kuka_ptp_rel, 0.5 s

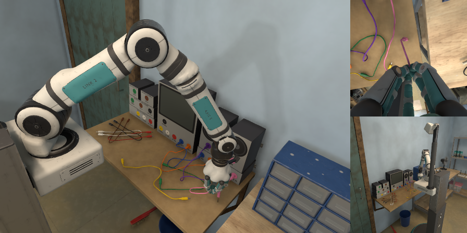R joints 41 48 98 0 34 117, 475 -359 125, 0 0 -100, -93 -38 0, 0, tips 0 -6 147, 11 -1 147, 4 6 150, -7 7 149, -10 -2 151. Torso joints 894. Base. Camera -96 -623 853, 63 55 -55, 69 -72 7

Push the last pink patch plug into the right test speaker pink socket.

PTP_REL {A1 1.92, A2 2.00, A3 4.39, A4 0.19, A5 -6.23, A6 -4.72}
GRIP(11.1)
